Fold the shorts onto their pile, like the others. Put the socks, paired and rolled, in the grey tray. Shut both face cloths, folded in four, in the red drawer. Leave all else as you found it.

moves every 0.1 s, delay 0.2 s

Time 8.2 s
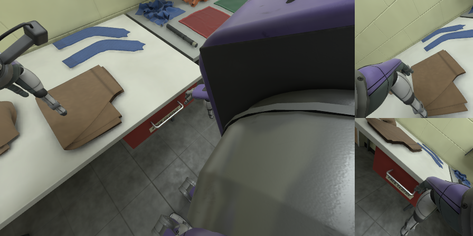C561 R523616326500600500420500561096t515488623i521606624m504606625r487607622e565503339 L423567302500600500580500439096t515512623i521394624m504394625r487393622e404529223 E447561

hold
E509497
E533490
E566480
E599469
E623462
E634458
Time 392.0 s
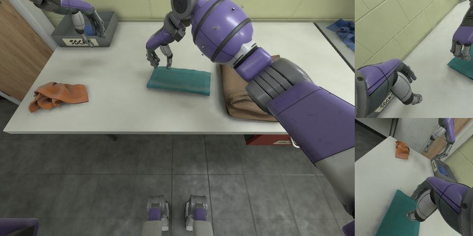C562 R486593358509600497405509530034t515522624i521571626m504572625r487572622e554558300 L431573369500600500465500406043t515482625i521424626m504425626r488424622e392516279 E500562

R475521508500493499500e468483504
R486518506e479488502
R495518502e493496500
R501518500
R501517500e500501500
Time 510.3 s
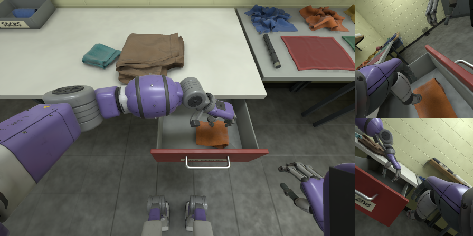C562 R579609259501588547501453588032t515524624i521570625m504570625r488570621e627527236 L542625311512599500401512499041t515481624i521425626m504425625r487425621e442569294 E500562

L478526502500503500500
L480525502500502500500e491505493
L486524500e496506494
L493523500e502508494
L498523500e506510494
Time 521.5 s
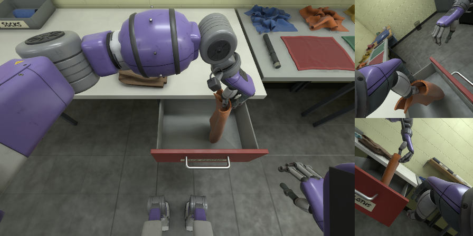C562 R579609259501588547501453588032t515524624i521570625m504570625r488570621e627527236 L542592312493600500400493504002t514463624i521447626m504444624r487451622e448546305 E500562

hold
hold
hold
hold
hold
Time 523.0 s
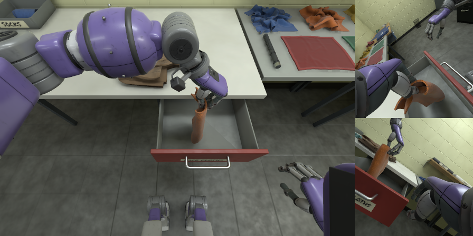C562 R579609259501588547501453588032t515524624i521570625m504570625r488570621e627526236 L522591311490600500401490503002t514463624i521447626m504444624r487451622e431544303 E500562

L509510500500500503500
L510511500500500503500
L515511500500500502500
L521511500
L524511499500500502500
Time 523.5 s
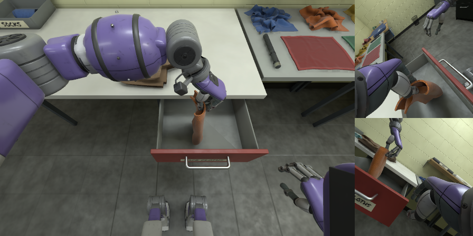C562 R579609259501588547501453588032t515524624i521570625m504570625r488570621e627527236 L524596311486599500401486503002t514463624i521447626m504444624r487451622e433545303 E500562

L523511499
L524510500501500502500e525501503
L523510500e525501502
L524510500e524503500
L523511500e523505499
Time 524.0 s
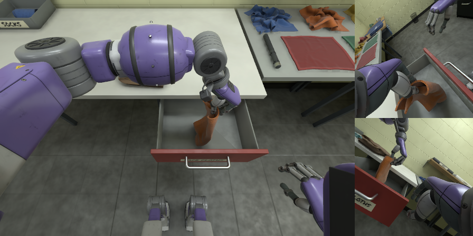C562 R579609259501588547501453588032t515524624i521570625m504570625r488570621e627526236 L536602311483598500402483503002t514463624i521447626m504444624r487451622e446548305 E500562

L523511500
L523511500
L523510500
L522510499
L520510499
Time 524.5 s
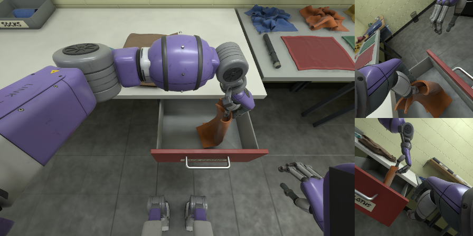C562 R579609259501588547501453588032t515524624i521570625m504570625r488570621e627526236 L549608311483598500402483503002t514463624i521447626m504444624r487451622e459550304 E500562

L518510500
L518510500
L518510500
L518511500
L516510500
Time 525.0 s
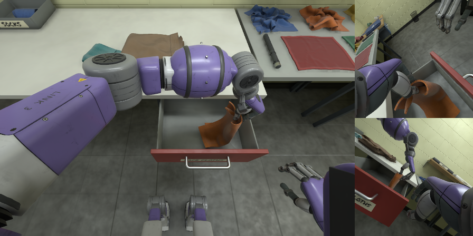C562 R579609259501588547501453588032t515524624i521570625m504570625r488570621e627526236 L559613311483598500402483503002t514463624i521447626m504444624r487451622e470553301 E500562

L509506500
L503502500
hold
hold
hold
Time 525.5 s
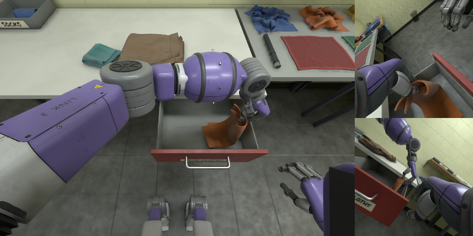C562 R579609259501588547501453588032t515524624i521570625m504570625r488570621e627526236 L565616311483598500402483503002t514463624i521447626m504444624r487451622e478555298 E500562

hold
L501507500500500498500
L501514500500500495500
L501518499500500494500
L501517499500500494500e494510497
L497516500500500494500
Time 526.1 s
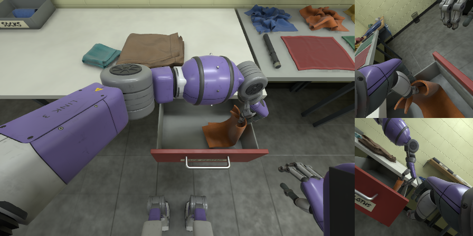C562 R579609259501588547501453588032t515524624i521570625m504570625r488570621e627526236 L565620311486599500401486503002t514463624i521447626m504444624r487451622e477557297 E500562

L492515500500499494500
L490515499500499494500
L489515499500499494500
L489515499500499494500
L489515499500499494500
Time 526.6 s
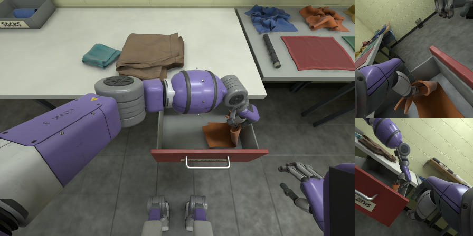C562 R579609259501588547501453588032t515524624i521570625m504570625r488570621e627527236 L563628310497600500400497502002t514462624i521447626m504444624r487451622e470564296 E500562

L488514499499500494500
L486513499499500494500
L485513499500499494500
L484513499500499494500
L484512499500499495500
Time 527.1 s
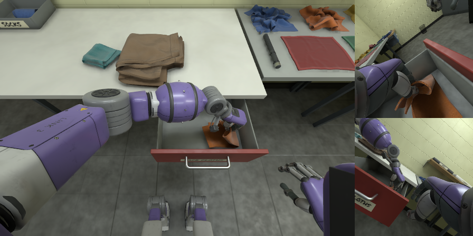C562 R579609259501588547501453588032t515524624i521570625m504570625r488570621e627527236 L557636310508600500400508501002t514462624i521447626m504444625r487451622e460571293 E500562

L485512499500499495500
L487511499500499495500
L488510499500499496500
L489509499500500496500
L489509499500500496500
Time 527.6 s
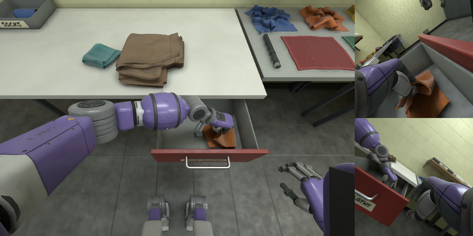C562 R579609259501588547501453588032t515524624i521570625m504570625r488570621e627527236 L549642309518598500402518499002t514462624i521447626m504443625r487451622e450576289 E500562

L489509499500499496500
L491508499500499496500
L494506499e495502498
hold
hold
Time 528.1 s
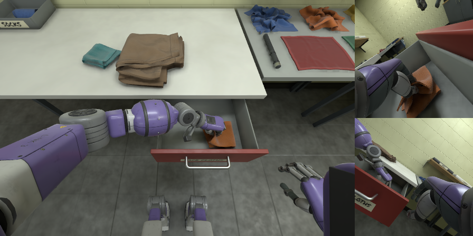C562 R579609259501588547501453588032t515524624i521570625m504570625r488570621e627527236 L544647309525597500403525498002t514462624i521446626m504443625r487451622e445580285 E500562

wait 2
L499500500t506463480i498526487r500501499
L498500500t504478490i499513494m501502498r500493500
L498500500t502504499i500492499m500490500r499479502
L498500500t501519501i500482500m500485500r500479500
L498500500t501521500i500481499m500485500r501486499
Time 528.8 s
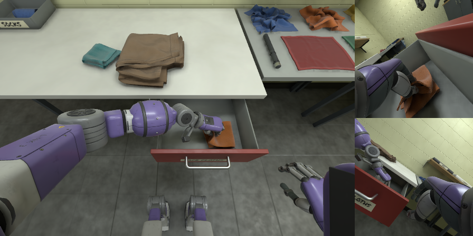C562 R579609259501588547501453588032t515524624i521570625m504570625r488570621e627526237 L543647309526597500403526498002t514462624i521446627m504443625r487449622e444579286 E500562

L498500500t500517501i500485499r501492498
L498500500t500506500i500494499m500497500
L497500500t500501500i500499500
L497499500t500499500
L497499500t500499500i500501500
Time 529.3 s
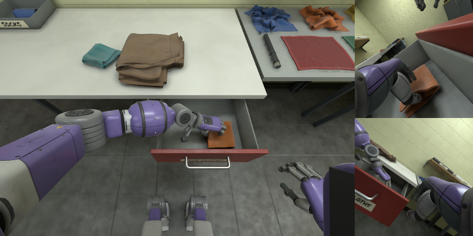C562 R579609259501588547501453588032t515524624i521570625m504570625r488570621e627526237 L542647309526597500403526498041t515482624i521425625m504426625r487427622e443579286 E500562

L497499500
L497499500
L497499500
L497499500
L498499500
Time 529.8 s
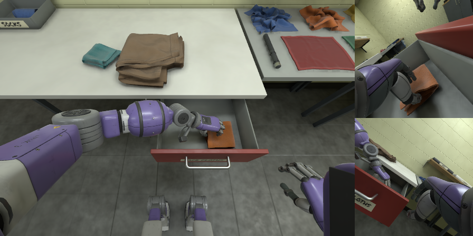C562 R579609259501588547501453588032t515524624i521570625m504570625r488570621e627526236 L540647309526597500403526498039t515481624i521426625m504426625r487426622e441579286 E500562

L497498500
L495491501500500501500
L492483501500500503500
L491480501500500504500
L491478501500500504500
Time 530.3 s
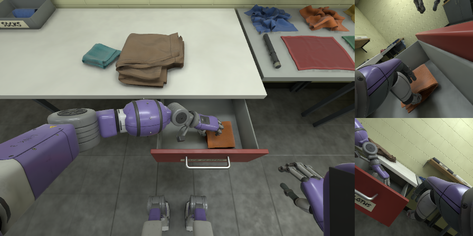C562 R579609259501588547501453588032t515524624i521570625m504570625r488570621e627526236 L538645309525597500403525498039t515481624i521426625m504426625r487426622e439578286 E500562

L492472501500498503500
L494466501499497502500
L494463502499497502500e488484507
L494462502500496502500e488483508
L494463502500496501500
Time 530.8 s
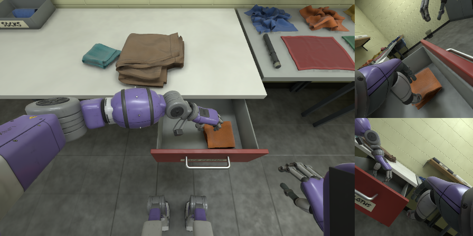C562 R579609259501588547501453588032t515524624i521570625m504570625r488570621e627526236 L534631310520598501402520495039t515481624i521426625m504426625r487426622e432571290 E500562

L494464502499496502500
L495462502499497502500
L494462502500497502500
L494463502500496502500
L495466502499496502500
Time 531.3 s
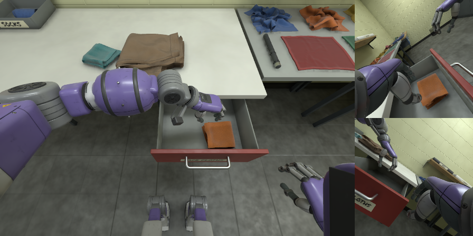C562 R579609259501588547501453588032t515524624i521570625m504570625r488570621e627526237 L530611311516599502402516488039t515481624i521426625m504426625r487426622e427563293 E500562

L497478502
hold
hold
hold
hold
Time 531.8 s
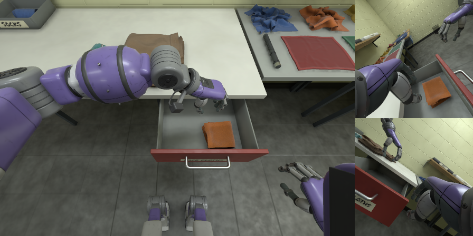C562 R579609259501588547501453588032t515524624i521570625m504570625r488570621e627526237 L528597312513599502402514484039t515481624i521426625m504426625r487426622e425557296 E500562

L482494505501496499500t500501500i500499500m500498500r500498500
L464487510501491499500e466489487
L456485512500489499500i500499500m500499500r500499500e460486483
L456485512500489499500e462485482
L456486512500490499500
L457485513501490499500
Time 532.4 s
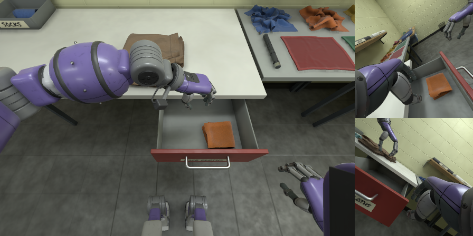C562 R579609259501588547501453588032t515524624i521570625m504570625r488570621e627527236 L516594315515599504405515474041t515481624i521425625m504424625r487424622e414554292 E500562

L458485513501490499500
L457485512500489499500
L457486512500489499500
L457485512501489499500
L457485512501489499500
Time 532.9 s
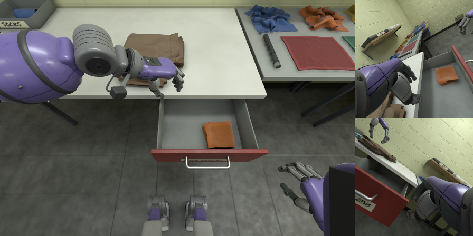C562 R579609259501588547501453588032t515524624i521570625m504570625r488570621e627527236 L493585322516598508412518456041t515481624i521425625m504425625r487424622e395546279 E500562

L458486512500490499500
L457486513500490499500
L456486514501489499500
L456493520501489499500
L456500527501489499500
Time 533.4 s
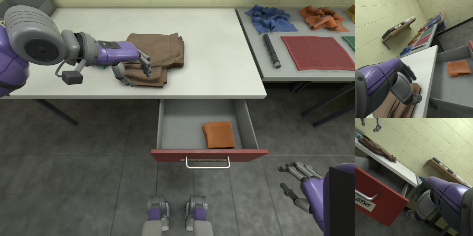C562 R579609259501588547501453588032t515524624i521570625m504570625r488570621e627527236 L470578329516598512423520440041t515481624i521425625m504425625r487424622e384539265 E500562

L456504530501489499500e495494490
L457504529502490499500e497494494
L456503530502489500500
L456504530502489500500
L456504530502489499500
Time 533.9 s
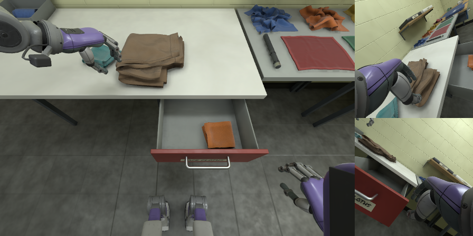C562 R579609259501588547501453588032t515524624i521570625m504570625r488570621e627527236 L446576343515597518437523426041t515481624i521425625m504425625r487424622e380534257 E500562

L456504530502489499500
L457503530502489499500
L459505529501490499500
L467513527501492500500
L479521525501494500500
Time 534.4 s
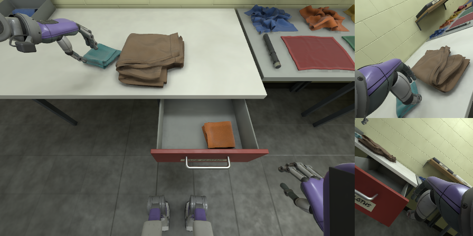C562 R579609259501588547501453588032t515524624i521570625m504570625r488570621e627526237 L423578360513596523454527416041t515481624i521425625m504425625r487424622e381536259 E500562

L484524524501495500500
L485524523501495501500
L485525523501495501500
L486523522501495500500
L491514514501497500500
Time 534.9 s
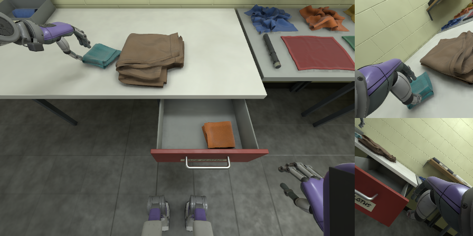C562 R579609259501588547501453588032t515524624i521570625m504570625r488570621e627526236 L410588373511596526464528411041t515481624i521425625m504425625r487424622e386542267 E500562

L496505505
Le499496500
hold
hold
L501507503t500502500i500498500m500499500r500499500
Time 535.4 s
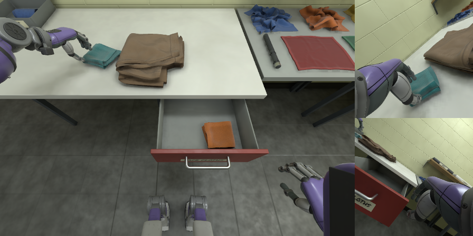C562 R579609259501588547501453588032t515524624i521570625m504570625r488570621e627526237 L406595380510596527468529410041t515481624i521425625m504425625r487424622e390546273 E500562

L500514507
L501518508
L501517507m500499500r500499500
L500514505
L500510503
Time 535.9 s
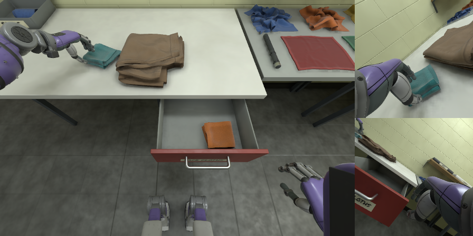C562 R579609259501588547501453588032t515524624i521570625m504570625r488570621e627526236 L406600382510596527468529410044t515483624i521423625m504424625r487423622e393548275 E500562

L500508501
L501508501
L500509501
L500508502t500497500i500502500m500502500r500503500
L501505502t500495500i500505500m500505500r500505500
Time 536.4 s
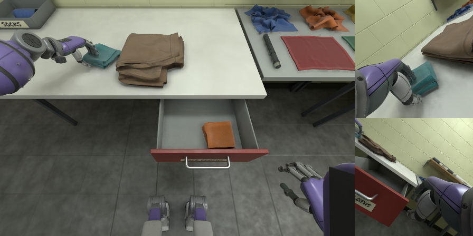C562 R579609259501588547501453588032t515524624i521570625m504570625r488570621e627526237 L406605383510596527468529410045t515483624i521423625m504423625r487423622e396551277 E500562

L501502502501500500500r500505500
Lt500496500i500505500m500505500r500505500
L500501501501500500500t500496500i500505500m500505500r500505500
L501502502t500496500i500505500m500505500r500505500
L501502502501500500500t500496500i500505500m500505500r500505500
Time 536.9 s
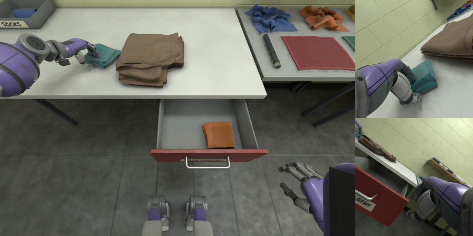C562 R579609259501588547501453588032t515524624i521570625m504570625r488570621e627526237 L406608384510595528468530410036t515478624i521428625m504428625r487428622e398553278 E500562

Lt500496500i500505500m500505500r500506500
L500502502t500496500i500505500m500505500r500506500
L501502502501500499500t500495500i500506500m500505500r500506500
L501502502t500495500i500506500m500505500r500506500
L501502502t500494500i500507500m500505500r500506500
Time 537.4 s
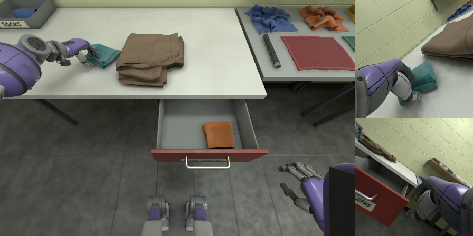C562 R579609259501588547501453588032t515524624i521570625m504570625r488570621e627527237 L407608385510595530468531411025t515474625i521434626m504434625r487436622e399554279 E500562

L501503502500500500500t500494499i500508499m500506499r500507499
L501503502501500500500t500492499i500508499m500506499r500507499
Lt500497499i500509499m500506499r500507499
L501504501m500506499r500506500
L501504502500500499500i500508499m500506499r501506500
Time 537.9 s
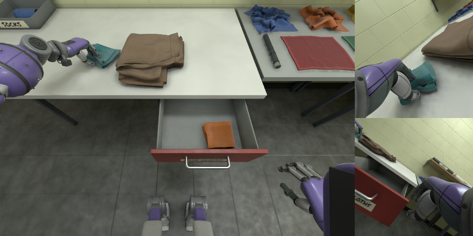C562 R579609259501588547501453588032t515524624i521570625m504570625r488570621e627527237 L407608387511594532468533411016t515472625i521441626m504440626r487444622e399554280 E500562

Li500503498m500506499r501506499
Lm500506499
Lm501506499
Lt501488497i499508498m501503498r500502499
Lt502473492i498516495m501507496
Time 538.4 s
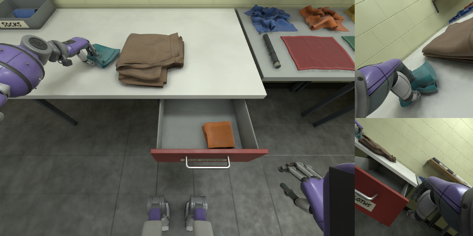C562 R579609259501588547501453588032t515524624i521570625m504570625r488570621e627527237 L407608387512594533469535412015t515474625i521444626m503445626r487450622e400555280 E500562

Lt504460483i498524490m501511493
Lt505461481i498525487m501513493
Lt505463481i499526487m501514493r500503500
Lt505463481i498527487
hold
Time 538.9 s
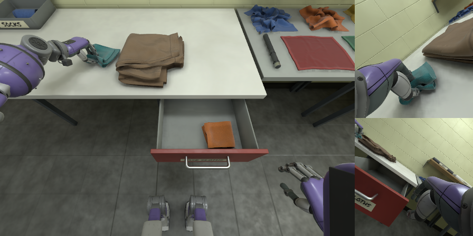C562 R579609259501588547501453588032t515524624i521570625m504570625r488570621e627527237 L407607388512594533469535412005t516466623i521445626m504445626r487450622e400555280 E500562

Lt505462481i498528487m501515493r502508496
hold
Lt504461480i497528486r502507496
Li497529486m496514493
hold
L500500499m497515493
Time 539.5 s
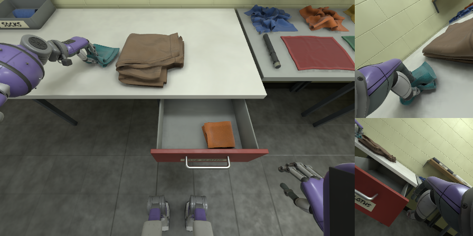C562 R579609259501588547501453588032t515524624i521570625m504570625r488570621e627527237 L407607388512594533469535412005t517466624i521446627m509447626r487453622e400555280 E500562

L500493500t504459480i497528486m502515493
L500488502t504459479
L500484502t504458479i496529485m501515492
L499481502m502515492
L499479503
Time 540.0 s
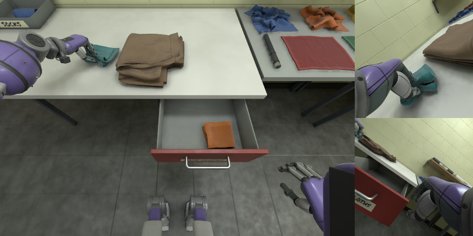C562 R579609259501588547501453588032t515524624i521570625m504570625r488570621e627526236 L408604388512594532468534411004t517467624i521447626m503448626r488455621e399553280 E500562

L499479503
L498478503e496488500
L498478502e495486500
L499479502
L498476499499500501500
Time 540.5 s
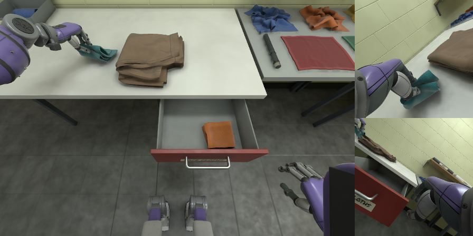C562 R579609259501588547501453588032t515524624i521570625m504570625r488570621e627526236 L407594389512594532469534411004t517467624i522447626m504448627r488455621e397548280 E500562

L498473495498500501500
L498470492498500501500
L498471491497500501500
L498471492497500501500
L499471492497500501500
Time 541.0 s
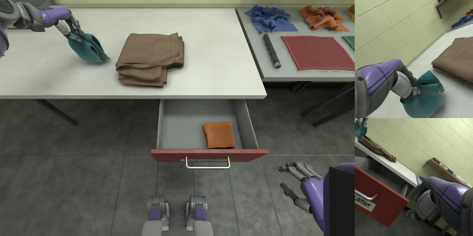C562 R579609259501588547501453588032t515524624i521570625m504570625r488570621e627526236 L406580387510595530468532411004t517467625i522447626m504448627r488455621e393540279 E500562

L505475486497500500500
L512479478497500500500
L517482474497500501500
L518482473497500501500e487487481
L518483473497500501500
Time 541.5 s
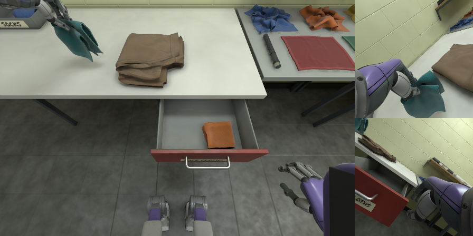C562 R579609259501588547501453588032t515524624i521570625m504570625r488570621e627526236 L408566380509597524468526409004t517467625i522448626m504449627r488455621e388534274 E500562

L517483474497500501500
L512488482
hold
hold
hold
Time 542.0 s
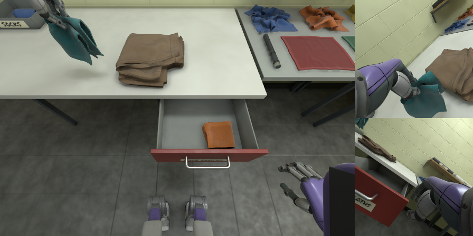C562 R579609259501588547501453588032t515524624i521570625m504570625r488570621e627527237 L416558367506598520468521408004t517468625i522448626m504449627r488455620e383529265 E500562

hold
hold
hold
hold
hold
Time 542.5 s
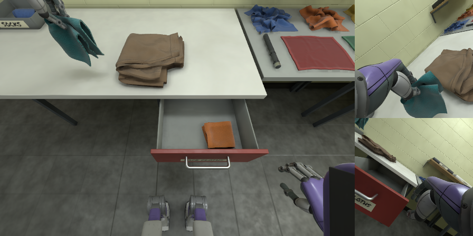C562 R579609259501588547501453588032t515524624i521570625m504570625r488570621e627527236 L416558366507598520468521408004t517468625i522448626m504449626r488455620e383529265 E500562

hold
hold
hold
hold
hold
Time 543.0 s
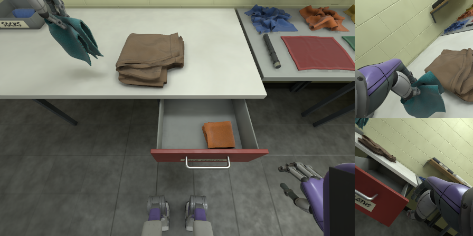C562 R579609259501588547501453588032t515524624i521570625m504570625r488570621e627527236 L416558367507598520468521408004t517468625i522448626m504449626r488455620e383529265 E500562

hold
hold
hold
hold
hold
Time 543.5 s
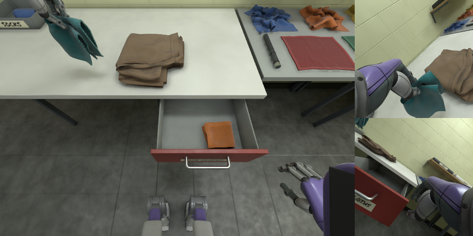C562 R579609259501588547501453588032t515524624i521570625m504570625r488570621e627527236 L416558367507598520467521408004t517468625i522448626m504449626r488455620e383529265 E500562

hold
hold
hold
hold
hold
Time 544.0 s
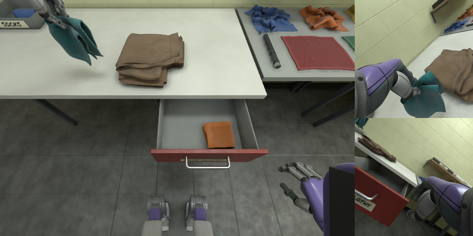C562 R579609259501588547501453588032t515524624i521570625m504570625r488570621e627527236 L416558367507598520467521408004t517468625i522448626m504449626r488455620e383529265 E500562

hold
hold
hold
hold
hold
